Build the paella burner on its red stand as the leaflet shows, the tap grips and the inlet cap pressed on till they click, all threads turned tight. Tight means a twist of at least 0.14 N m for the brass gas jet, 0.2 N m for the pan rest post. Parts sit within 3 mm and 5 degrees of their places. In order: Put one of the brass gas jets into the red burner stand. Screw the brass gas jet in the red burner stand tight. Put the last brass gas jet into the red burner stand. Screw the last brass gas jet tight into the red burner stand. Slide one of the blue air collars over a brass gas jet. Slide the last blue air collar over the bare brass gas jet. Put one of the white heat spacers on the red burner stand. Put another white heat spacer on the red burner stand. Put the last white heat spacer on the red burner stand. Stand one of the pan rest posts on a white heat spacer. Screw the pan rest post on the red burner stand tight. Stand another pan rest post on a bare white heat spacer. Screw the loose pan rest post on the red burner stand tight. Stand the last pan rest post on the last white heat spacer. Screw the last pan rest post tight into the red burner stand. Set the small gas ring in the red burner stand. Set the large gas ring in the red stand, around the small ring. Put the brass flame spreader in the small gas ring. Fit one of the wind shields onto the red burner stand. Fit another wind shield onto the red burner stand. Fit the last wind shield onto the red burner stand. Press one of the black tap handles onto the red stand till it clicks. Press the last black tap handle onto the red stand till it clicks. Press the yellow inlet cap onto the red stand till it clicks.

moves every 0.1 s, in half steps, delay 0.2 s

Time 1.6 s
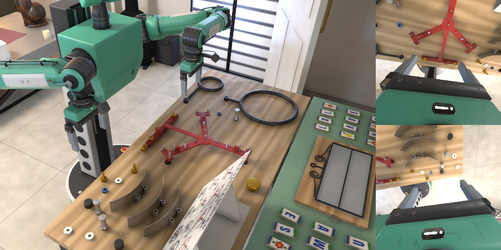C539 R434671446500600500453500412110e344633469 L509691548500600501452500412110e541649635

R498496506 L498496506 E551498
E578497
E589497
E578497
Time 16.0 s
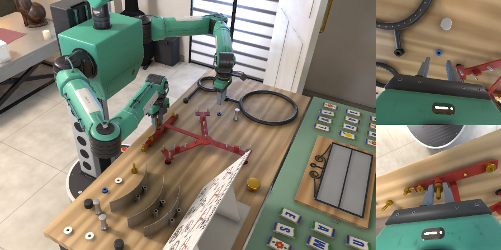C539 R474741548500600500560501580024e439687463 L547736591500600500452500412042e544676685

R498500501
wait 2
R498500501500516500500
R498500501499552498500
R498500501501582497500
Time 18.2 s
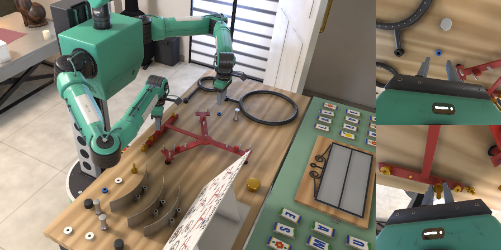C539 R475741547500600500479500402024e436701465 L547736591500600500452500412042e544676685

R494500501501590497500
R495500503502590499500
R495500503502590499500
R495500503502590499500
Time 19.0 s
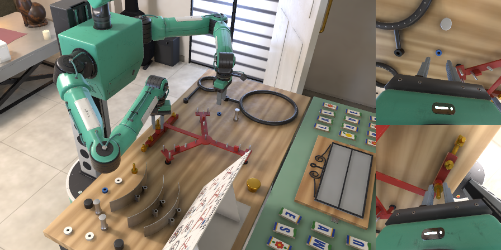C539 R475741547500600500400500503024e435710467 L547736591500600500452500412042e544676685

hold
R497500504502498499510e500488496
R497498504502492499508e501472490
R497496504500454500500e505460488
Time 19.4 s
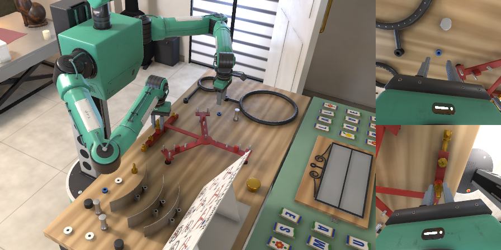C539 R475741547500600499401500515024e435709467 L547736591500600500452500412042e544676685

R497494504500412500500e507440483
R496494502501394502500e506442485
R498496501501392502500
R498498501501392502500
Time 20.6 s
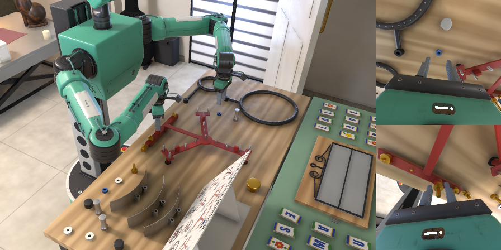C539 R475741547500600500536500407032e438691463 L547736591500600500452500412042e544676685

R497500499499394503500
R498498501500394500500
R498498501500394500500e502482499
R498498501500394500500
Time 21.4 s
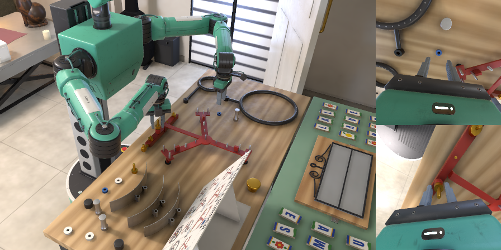C539 R475741547500600500595500532032e438686463 L547736591500600500452500412042e544676685

R498498501500394500500
R497498499501394502500
R497498499501394502500
R498498501501394502500e503482501
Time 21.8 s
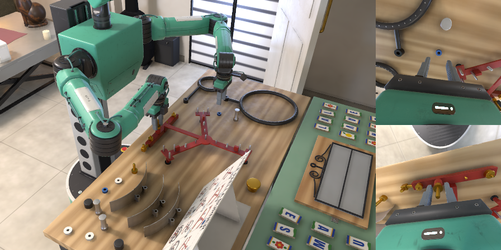C539 R475741548500600500541500591032e439684463 L547736591500600500452500412042e544676685

R498500501500398500500
R498498501500420500500
R497498499500446500500
R497498499500472500500
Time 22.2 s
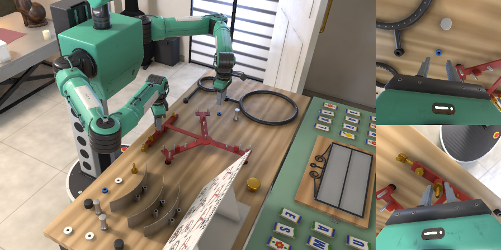C539 R475741548500600500463500593032e439681463 L547736591500600500452500412042e544676685

R498500501
hold
R498498501500500500485
hold
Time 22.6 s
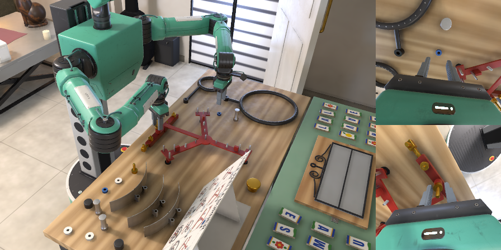C539 R475741548500600500440500580032e439681463 L547736591500600500452500412042e544676685

hold
hold
R496498502500508500500
R496498502500546500500
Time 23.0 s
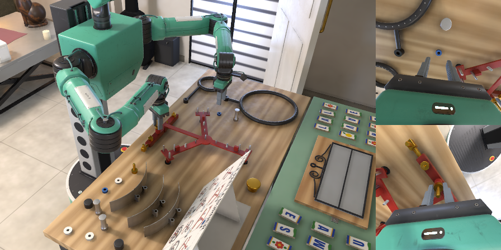C539 R475741547500600499440500580024e439681463 L547736591500600500452500412042e544676685

R496498502502588499490
R496498502501606497500
R496498502499608498500
R496498502499608498500e500508500
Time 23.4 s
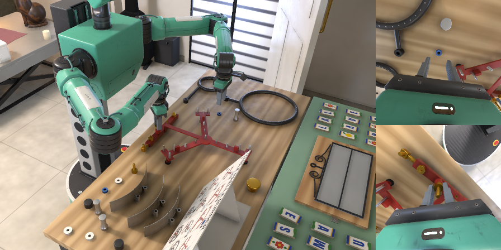C539 R475741547500600500471500596024e439682463 L547736591500600500452500412042e544676685

R496498502499610498500
R496498502501610497500
R496498502502610499500
R496498502502610499500e498508501
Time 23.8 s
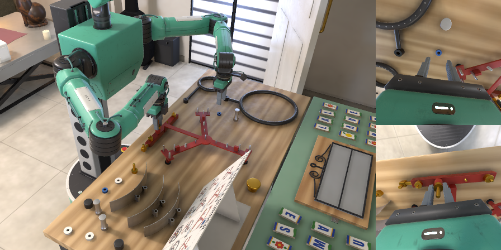C539 R475741547500600499559500580024e438685463 L547736591500600500452500412042e544676685

R496498502499608498500
R496498502499610498500
R497498504502608499500
R497498504502608499500
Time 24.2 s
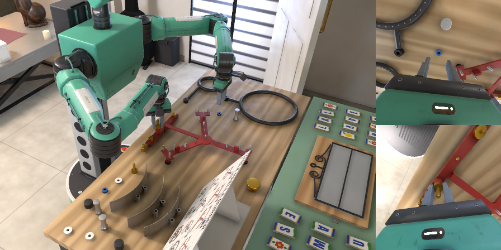C539 R475741547500600499598500520024e439687463 L547736591500600500452500412042e544676685

R497498504501610497500
R497498504501610497500e498508501
R497498504501608497500
R497498504501610497500
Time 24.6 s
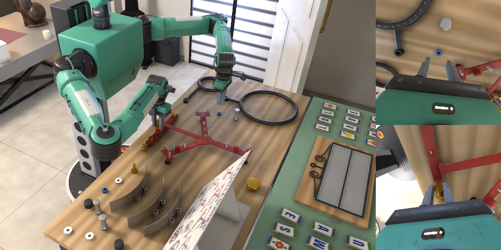C539 R475741547499600499581500441024e438690464 L547736591500600500452500412042e544676685

R497498504501610497500
R497498504501608497500
R497498504499608498500
R497498504499608498500e501510502
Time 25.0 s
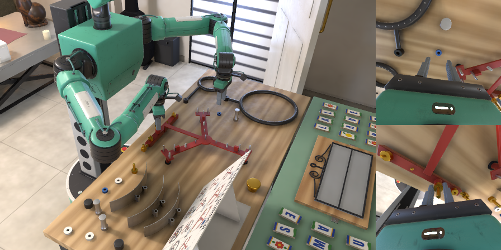C539 R475741547500600500501500400024e438694464 L547736591500600500452500412042e544676685

R497498504501608497500
R497498504501610497500
R497498504502610499500
R497498504502608499500
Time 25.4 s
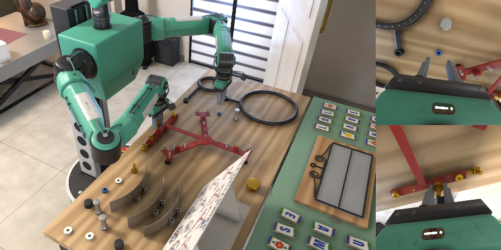C539 R475741547500600499435499424023e438696464 L547736591500600500452500412042e544676685

R497498504501606497500e496514502
R497498504501582497500
R497498504502552499500
R496498502500526500500
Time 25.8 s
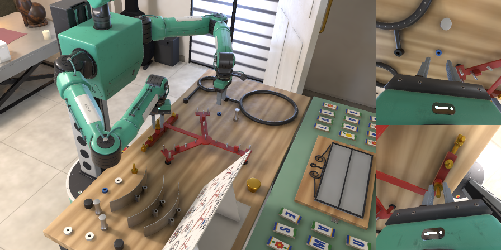C539 R475741547500600499400500496023e437700465 L547736591500600500452500412042e544676685

hold
hold
R498498501500500500510
hold
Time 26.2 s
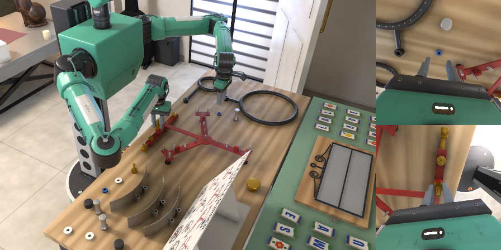C539 R475741548500600500402500520022e437701465 L547736591500600500452500412042e544676685

hold
R497498499
R497498499500494500500
R498500501500456500500
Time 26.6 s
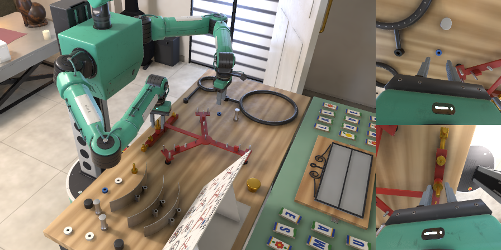C539 R475741548500600500402500520032e437701465 L547736591500600500452500412042e544676685

R498500501500414500500
R497498499500396500500
R497498499501394502500
R497498499499394503500
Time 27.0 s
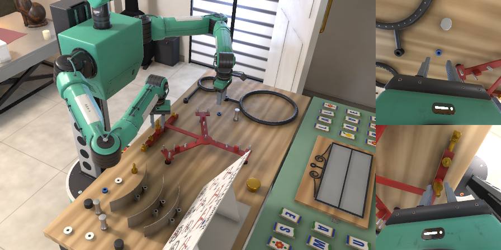C539 R475741548500600500401500487032e437700465 L547736591500600500452500412042e544676685

R499498498498394501500e502480495
R498498501501392502500
R498500501501394502500
R499500498500394500500
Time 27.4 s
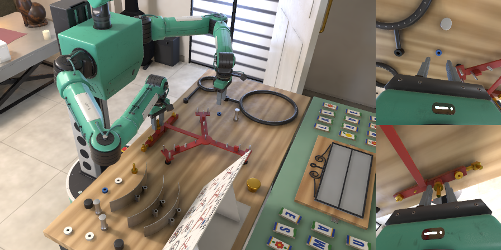C539 R475741547500600499442500418032e437696464 L547736591500600500452500412042e544676685

R497498499498394501500
R497498499499394503500
R498498501501394502500e500482496
R498498501501394502500
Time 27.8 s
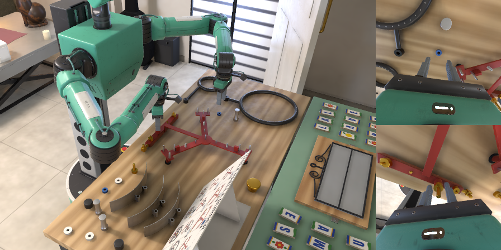C539 R475741547500600500520500402032e438693464 L547736591500600500452500412042e544676685

R497498499500394500500
R497498499500394500500
R497500499498394501500
R498500501499394503500
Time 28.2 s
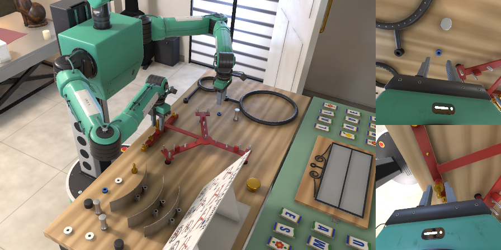C539 R475741547500600500585500448032e438690463 L547736591500600500452500412042e544676685

R500498500501394502500
R499498498500394500500e499484498
R497498499500394500500
R498498501501394502500
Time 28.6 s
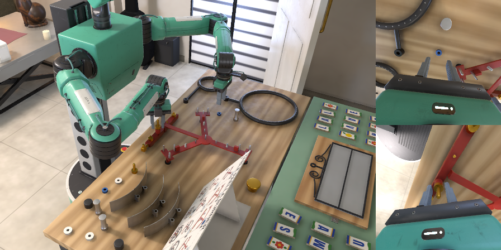C539 R475741547499600500596501526032e438687463 L547736591500600500452500412042e544676685

R498498501501392502500
R498498501500394500500
R497500499500394500500
R497500499498392501500
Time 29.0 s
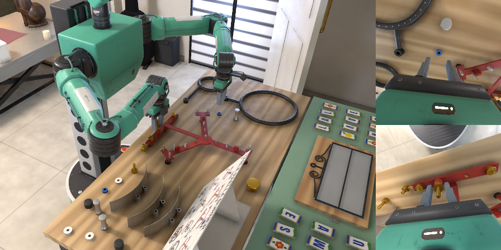C539 R475741547500600500546500589032e438684463 L547736591500600500452500412042e544676685

R497498499499396503500e501486497
R498498501501420502500
R500498500500448500500
R497498499500472500500
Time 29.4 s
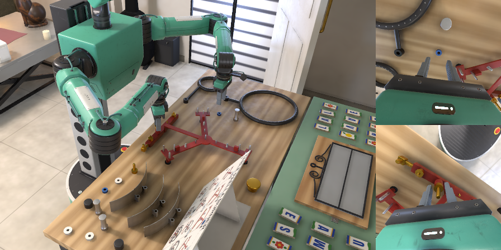C539 R475741547500600499468500595032e439682463 L547736591500600500452500412042e544676685

hold
hold
R498500501500502500484
hold
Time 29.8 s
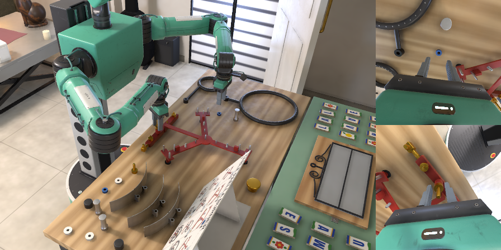C539 R475741547500600500445500583032e439681463 L547736591500600500452500412042e544676685

hold
hold
R500498500500508500500
R500498500499546498491
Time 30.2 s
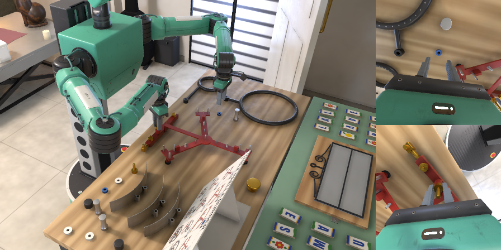C539 R475741547499600500445500584022e439681463 L547736591500600500452500412042e544676685

R500498500501586497500
R500498500501602497500e497506499
R500498500498606496500
R499498498498608496500
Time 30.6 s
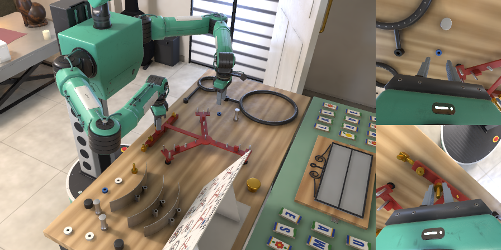C539 R474741547499600500476500597022e438683463 L547736591500600500452500412042e544676685

R499498498498608496500
R499498498499606498500
R499498498499606498500e500504500
R499498498499608498500
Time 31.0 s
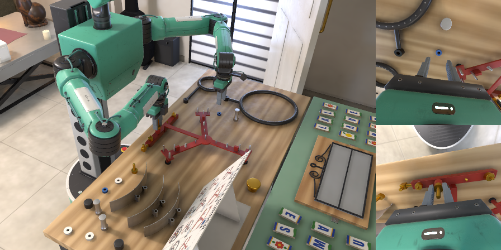C539 R475741548500600500555500584022e438685463 L547736591500600500452500412042e544676685

R499498498499608498500
R498498496499606498500
R498498496498606496500
R498498496496608497500
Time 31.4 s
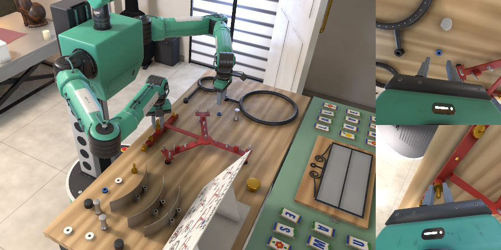C539 R475741548499600501598501518022e438687463 L547736591500600500452500412042e544676685

R496498497499608498500
R496498497499606498500
R496498497499606498500e499506503
R496498497499606498500
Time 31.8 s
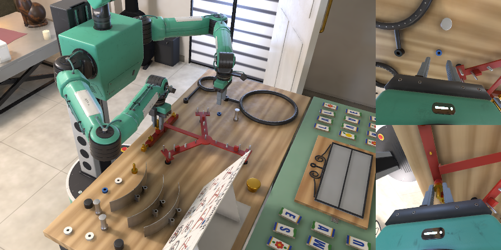C539 R475741548500600500580500440022e438691463 L547736591500600500452500412042e544676685

R496498497499606498500
R496498500499606498500
R496498500499606498500
R496498500499608498500
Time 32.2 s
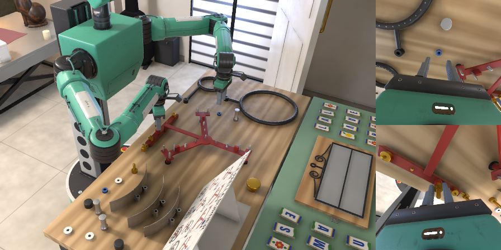C539 R475741547500600501511501401022e437693463 L547736591500600500452500412042e544676685

R496498500499606498500e500508504
R496498500499606498500
R496498502499608498500
R496498502499606498500
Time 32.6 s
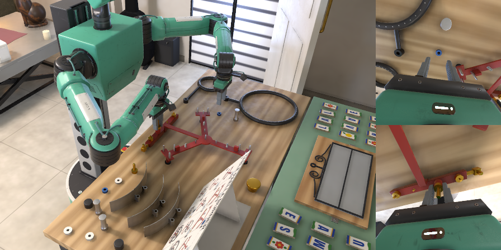C539 R475741547500600500435500424022e437696464 L547736591500600500452500412042e544676685

R496498502501602497500
R496498502501578497500
R496498502500550500500e500502500
R497498504500524500500
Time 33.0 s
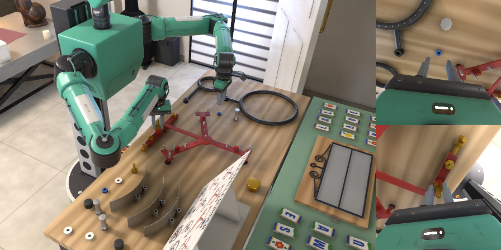C539 R475741547500600500400500502022e436701465 L547736591500600500452500412042e544676685

hold
hold
R499498503502500499500
hold
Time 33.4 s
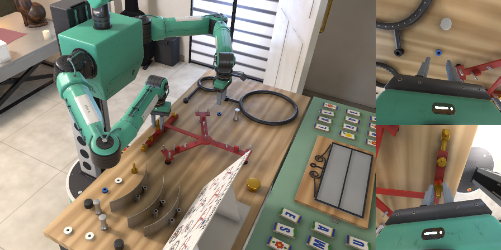C539 R475741547499600500402499518022e437701465 L547736591500600500452500412042e544676685

hold
R499498503500498500510
hold
R498498501
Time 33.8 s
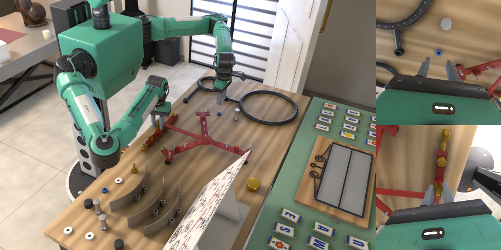C539 R475741547499600500402499519024e436701465 L547736591500600500452500412042e544676685

hold
R496498500499492498500
R498498501500454500500
R498498501501414502500
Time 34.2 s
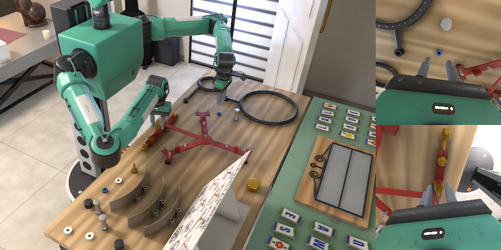C539 R475741547499600500401500517032e437701465 L547736591500600500452500412042e544676685

R498498501501398502500
R497500499500396500500
R497500499500394500500
R498498501501392502500
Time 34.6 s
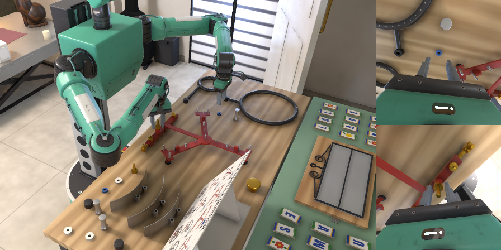C539 R475741547500600500411500455032e437699465 L547736591500600500452500412042e544676685

R498498501499392503500e504476495
R500498500498394501500
R500498500500394500500
R497498499501394502500
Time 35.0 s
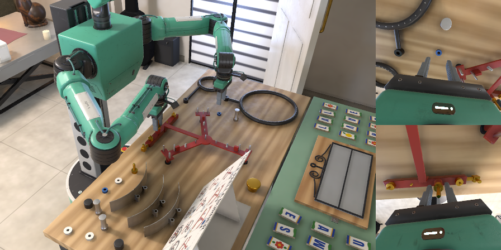C539 R475741547500600500472500404032e437695464 L547736591500600500452500412042e544676685

R497498499501394502500
R498498501499394503500
R498500501498394501500
R498500501500394500500
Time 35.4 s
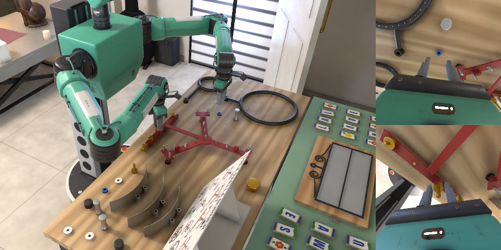C539 R475741547500600500560500420032e438691463 L547736591500600500452500412042e544676685

R497498499501394502500e498484496
R497498499501394502500
R498498501500392500500
R498498501500392500500
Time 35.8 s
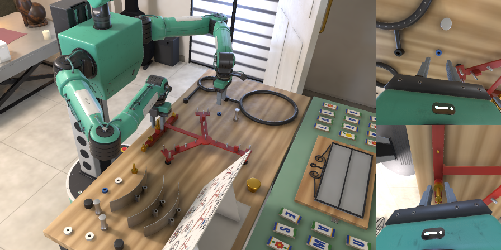C539 R475741547500600500599500488032e438688463 L547736591500600500452500412042e544676685

R498498501498394501500
R497500499498394501500
R498500501501394502500
R498498501501394502500e502482499
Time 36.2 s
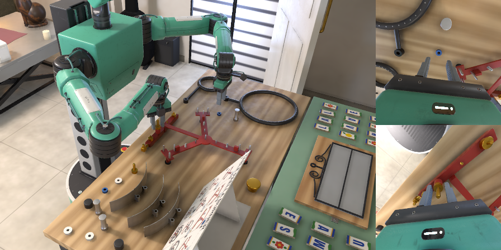C539 R475741547500600499582500557032e438686463 L547736591500600500452500412042e544676685

R499498498500394500500
R497498499500392500500
R498498501501394502500
R498498501499398503500
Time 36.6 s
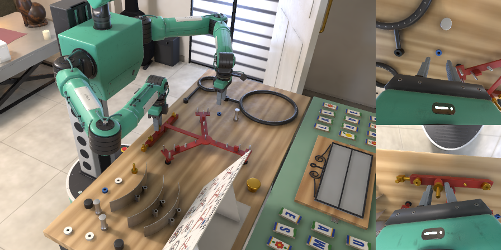C539 R475741547500600500515500599032e439683463 L547736591500600500452500412042e544676685

R498498501500420500500
R498498501500446500500 L498498501
R497500499500474500500
R497500499500492500500
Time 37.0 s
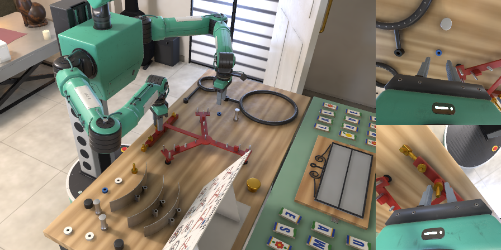C539 R475741548500600500446500584032e439681463 L547736591500600500452500412042e544676685

hold
R498498501500500500484
hold
hold
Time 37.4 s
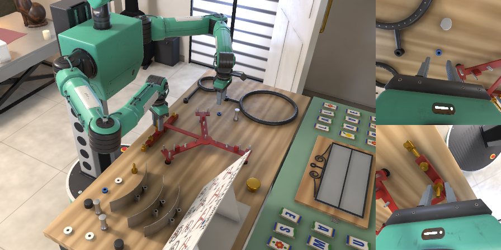C539 R475741547500600500443500582029e439681463 L547736591500600500452500412042e544676685

hold
R498498501500508500500
R498498501500546500491
R498498501499586498500
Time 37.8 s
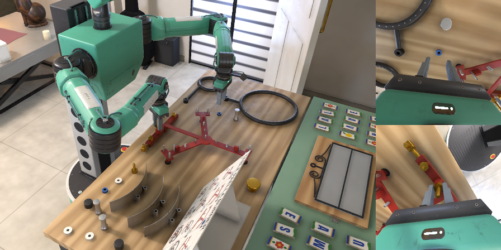C539 R475741547500600500445500583022e439681463 L547736591500600500452500412042e544676685

R498498501499604498500e499504498
R498498501501606497500
R498498501499606498500
R498498501499608498500
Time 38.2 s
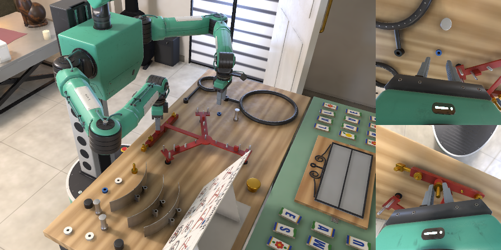C539 R475741547499600500515500599022e439683463 L547736591500600500452500412042e544676685

R498498501499606498500
R498498501499606498500
R498498501498608496500e500506500
R498498501498608496500
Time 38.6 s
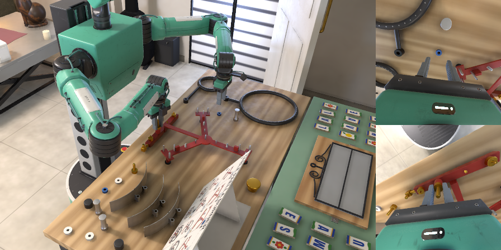C539 R475741547499600500576500565022e438685463 L547736591500600500452500412042e544676685

R498498501499606498500
R498498501501606497500
R498498501501608497500
R499498503501608497500e498510501
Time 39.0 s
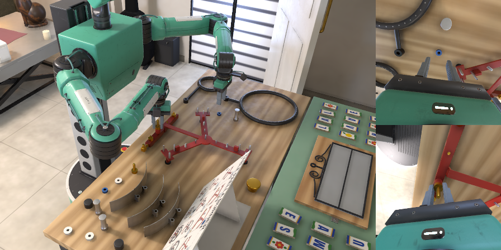C539 R475741547499600500599501488022e438688463 L547736591500600500452500412042e544676685

R499498503501606497500
R499498503501606497500
R499498503499608498500
R499498503499606498500
